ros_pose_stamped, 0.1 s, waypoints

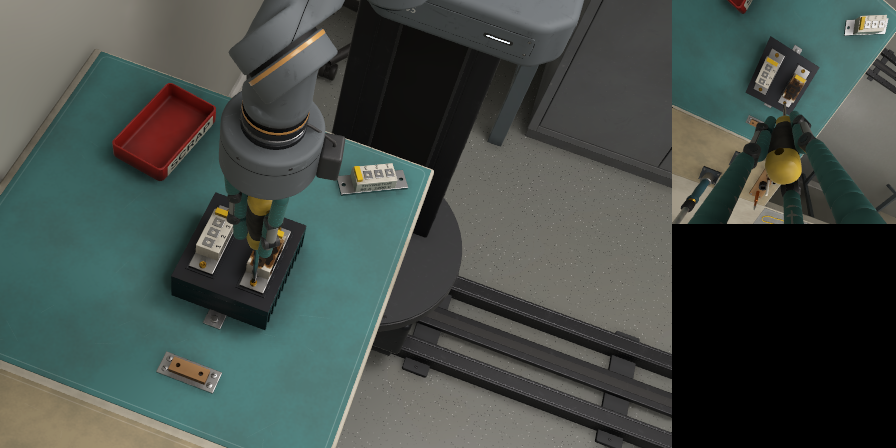R 573 -75 1036, -1 -1 -100, -95 31 1, 28. Base. Camera 1113 77 1915, -55 -7 -83, -33 93 14
pose: {position: {x: 0.5728, y: -0.0755, z: 1.0363}, orientation: {x: 0.588, y: -0.809, z: -0.001, w: 0.007}}
gripper: {position: 0.0283}
base: {forward: 0.0000, left: 0.0000, turn_left: 0.000}

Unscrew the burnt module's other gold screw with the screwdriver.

pose: {position: {x: 0.5720, y: -0.0736, z: 1.0344}, orientation: {x: 0.818, y: -0.576, z: -0.003, w: 0.003}}
gripper: {position: 0.0204}
base: {forward: 0.0000, left: 0.0006, turn_left: 0.000}
